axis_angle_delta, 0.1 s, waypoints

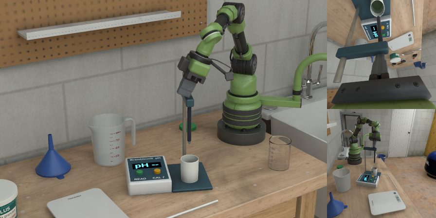R 377 -136 299, 16 -39 -91, 92 38 0, 0. Camera 1840 161 849, -90 -22 -38, -23 97 -1

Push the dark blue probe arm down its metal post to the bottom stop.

position: -0.1 0.0 -4.9; rotation: 0.03 0.80 -0.60 0.5; gripper: 0.0
